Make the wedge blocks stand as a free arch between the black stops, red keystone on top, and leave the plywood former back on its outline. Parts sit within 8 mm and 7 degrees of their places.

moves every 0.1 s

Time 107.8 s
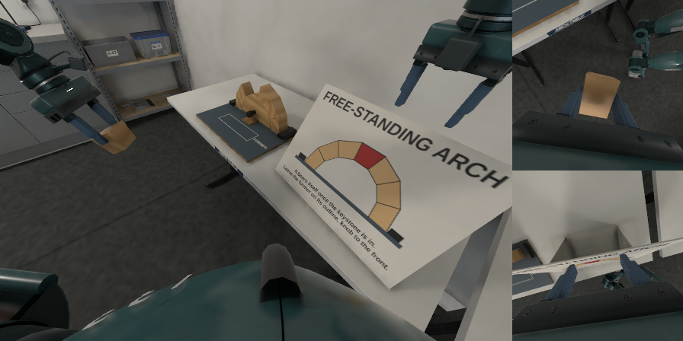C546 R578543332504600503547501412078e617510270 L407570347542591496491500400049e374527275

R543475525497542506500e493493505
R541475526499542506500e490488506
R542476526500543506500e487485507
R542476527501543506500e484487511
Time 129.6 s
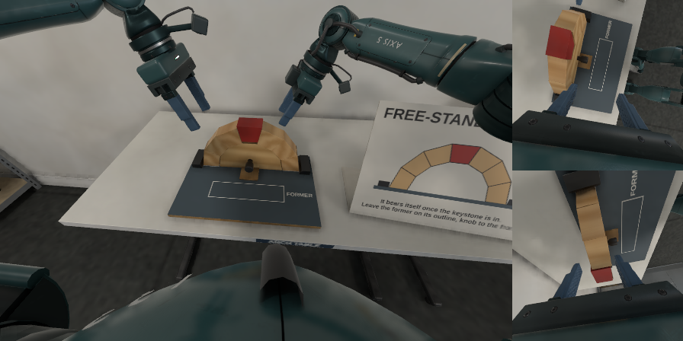C546 R515567366458591504493501400060e582524302 L468554341534594497492500400072e393510293

hold
hold
hold
B499502503
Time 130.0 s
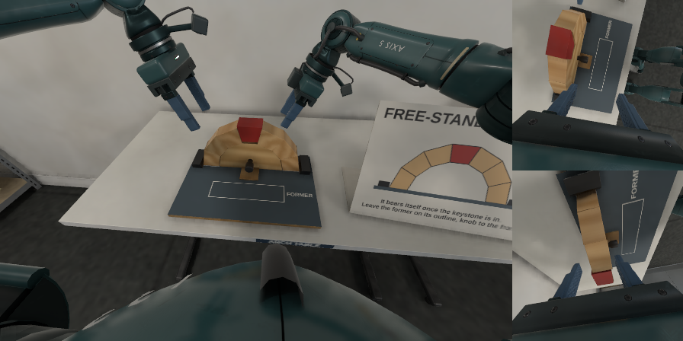C546 R516568366458591504493501400060e582524302 L468554341534594497492500400072e393510293

B496505507
R499500500 B496506507
hold
hold
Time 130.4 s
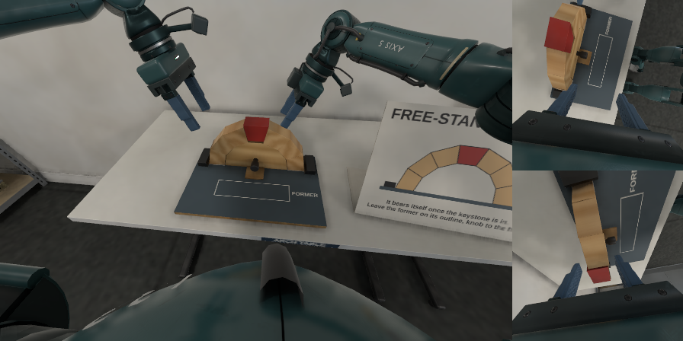C546 R516568366458591504493501400060e582524302 L468554341534594497492500400072e393510293

hold
hold
hold
hold
R499501487500491495500
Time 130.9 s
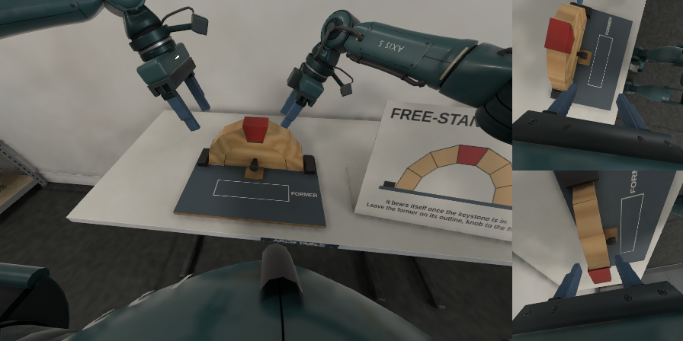C546 R516569366458591504493501400060e582524302 L468554341534594497492500400072e393510293

R498501473500481488500
R498501463502473483500
R498501457504468481500
R497503457506466480500
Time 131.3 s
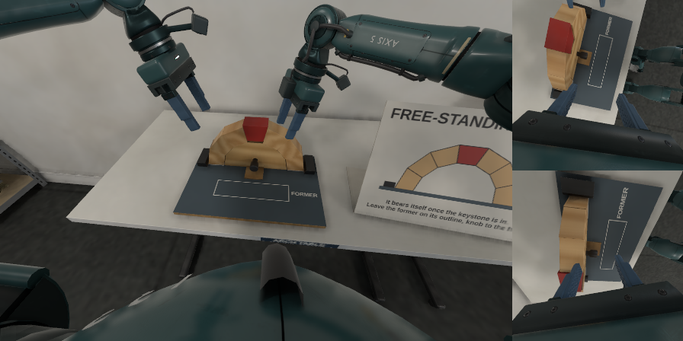C546 R516569351480598496530502405060e581519301 L468554341534594497492500400072e393510293

R495506462509465480500
R490514477512466482500
R484524493514466483500e477494505
R476534509515466485500e469501508
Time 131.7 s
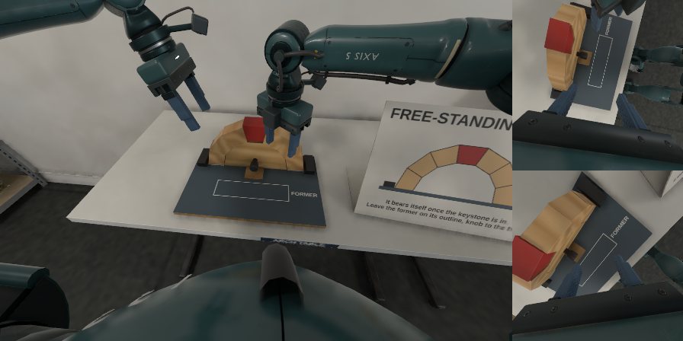C546 R511575341508599511575502433060e575515302 L468554341534594497492500400072e393510293

R471540519517466487500
R470541523518467491500
R471538523518469494500
R477529517514477496500
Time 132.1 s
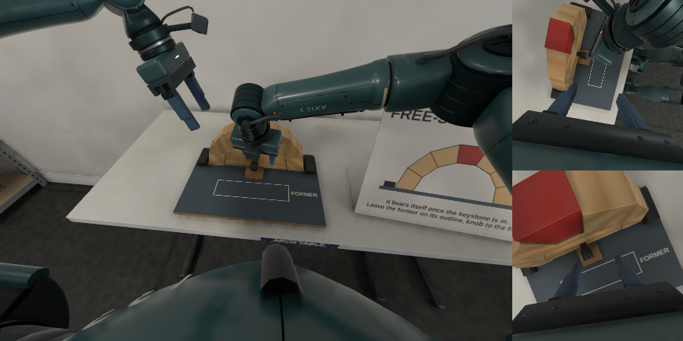C546 R499592349509591541597500478060e563520305 L468553341534594497492500400072e393510293

R484519511510485498500
R492509506505493500500
hold
R500500501500500501500
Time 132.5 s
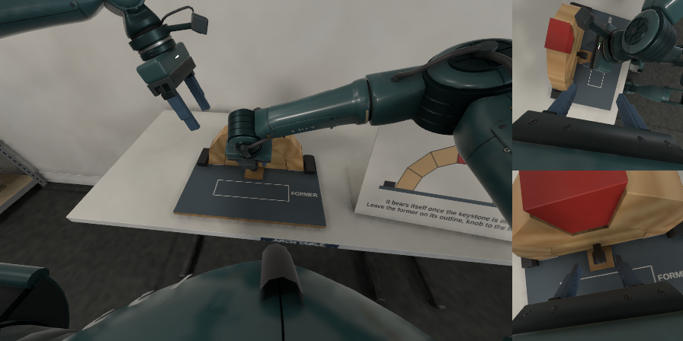C546 R494597352505587550600499492060e560522306 L468553341534594497492500400072e393510293

hold
hold
hold
hold
R502509504500500500486
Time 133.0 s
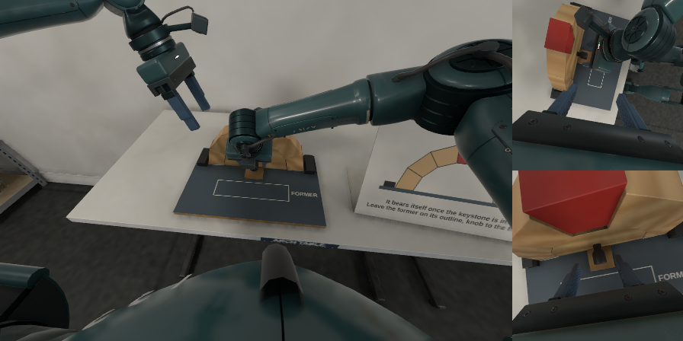C546 R494597352504587550600500492060e560523306 L468554341534594497492500400072e393510293

R503519508
R502521510500499500500
R502519510
R501516509
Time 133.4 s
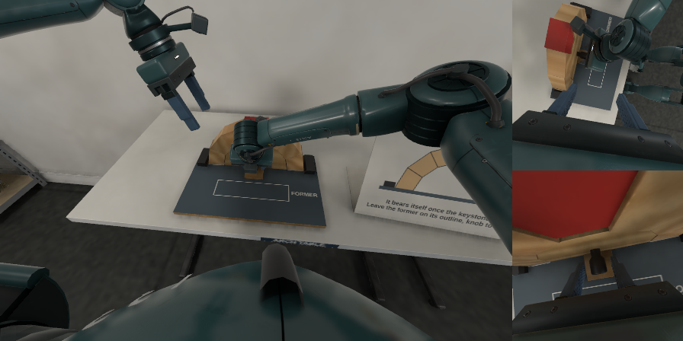C546 R495606357504587550600500492046e559528307 L468554341534594497492500400072e393510293

R501514508
R501508505
hold
R500500500
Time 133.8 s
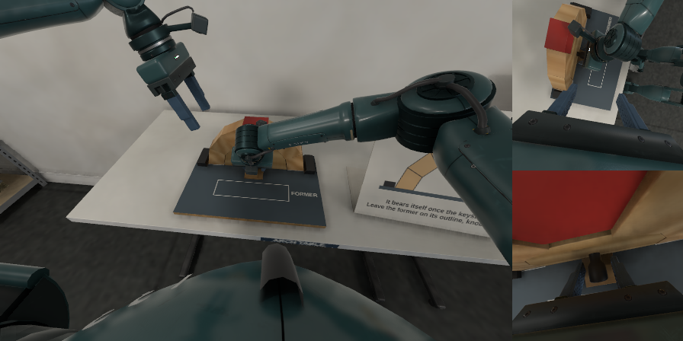C546 R496609358504587550600500493046e559531307 L468554341534594497492500400072e393510293

R500500500500500500460
R500500500500500500460
R500500500500500500460
R500500500500500500467
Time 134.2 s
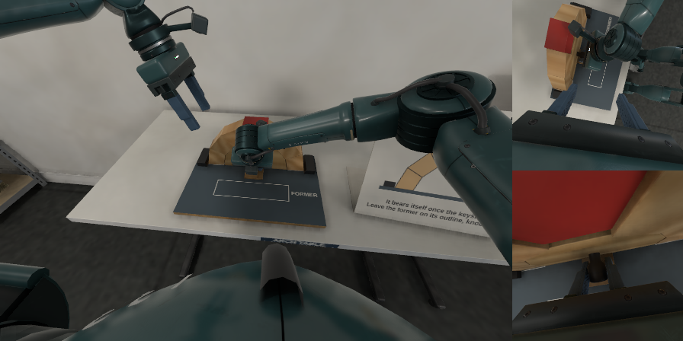C546 R496609358504587550600500493028e559531307 L468554341534594497492500400072e393510293

hold
hold
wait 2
R499500494
R498500487
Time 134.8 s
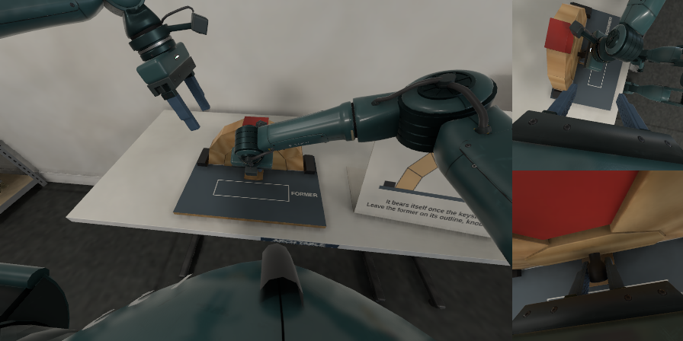C546 R495609357504587550600500493027e559531307 L468554341534594497492500400072e393510293

R498500484
R499500484
R499500484
R499500485
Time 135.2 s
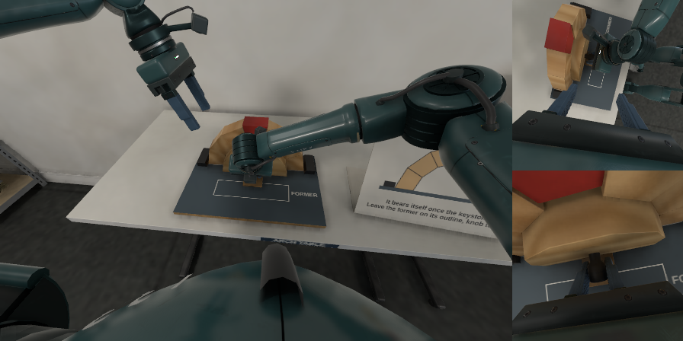C546 R495609350504587550600500493027e560529307 L468554341534594497492500400072e393510293

R498500485
R498500484
R498500480
R498500475
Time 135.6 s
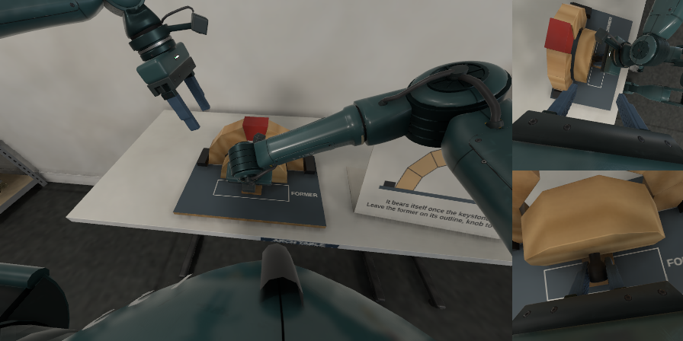C546 R494609342504587550600500493027e560528307 L468554341534594497492500400072e393510293

R497500472
R497500471
R497500472499500500500
R498500477
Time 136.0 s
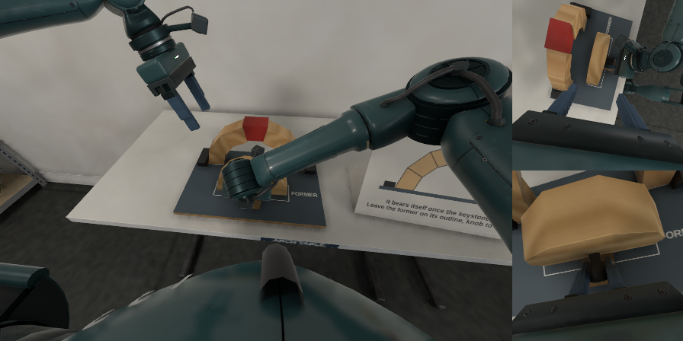C546 R493609329503587550600500493027e559527307 L468554341534594497492500400072e393510293

R499500486
hold
hold
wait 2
R500500500500500500525
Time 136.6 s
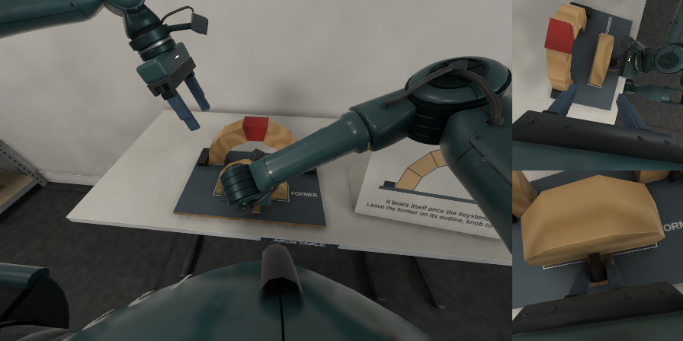C546 R493609327503587549600500493027e558527307 L468554341534594497492500400072e393510293

hold
hold
hold
hold
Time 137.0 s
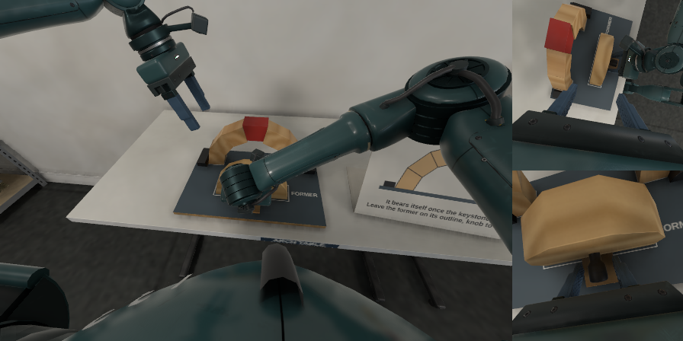C546 R493609327503587549600500493052e558527307 L468554341534594497492500400072e393510293

hold
R500492496
R499478489
R498465484500500500528
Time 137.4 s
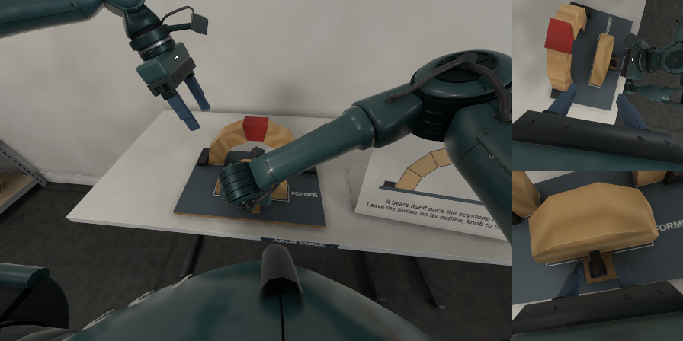C546 R493605325503587549600500493052e559524306 L468554341534594497492500400072e393510293

R498458484
R499450488
R500442492
R500444495
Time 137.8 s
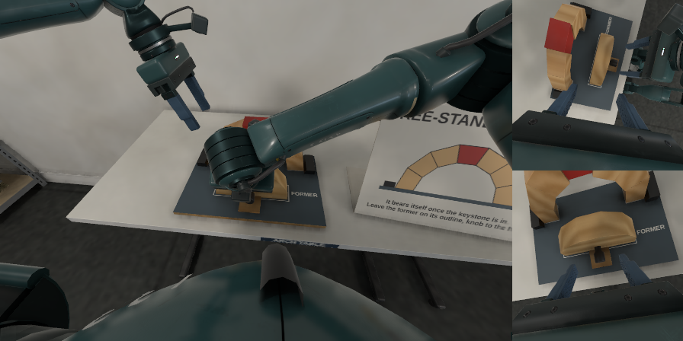C546 R493583320503587550600501493080e562512303 L468554341534594497492500400072e393510293

R500457496
R499475498
R499489500
hold
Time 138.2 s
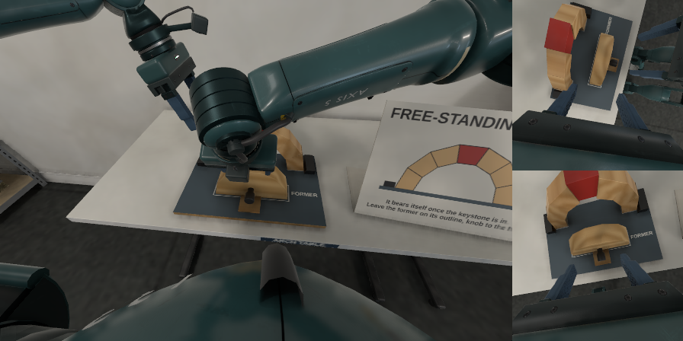C546 R493570319503587549600500493080e564505300 L468554341534594497492500400072e393510293

hold
hold
hold
hold
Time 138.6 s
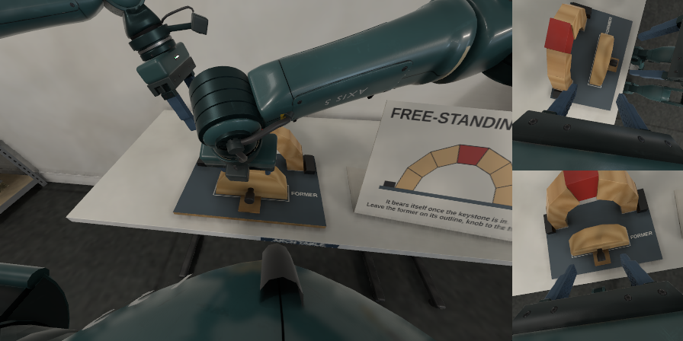C546 R493570319504587549600500493080e564505300 L468554341534594497492500400072e393510293

hold
hold
hold
hold
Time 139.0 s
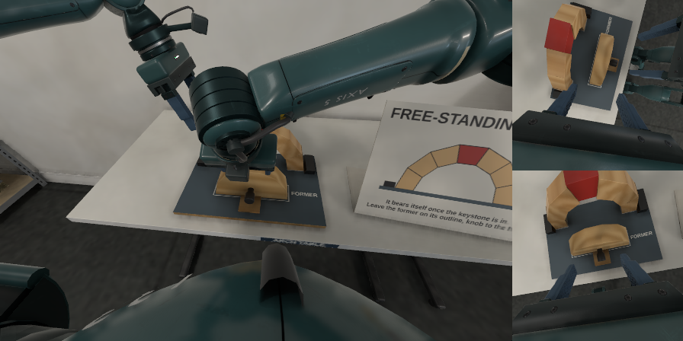C546 R493570319504587549600500493080e564505300 L468554341534594497492500400072e393510293

done
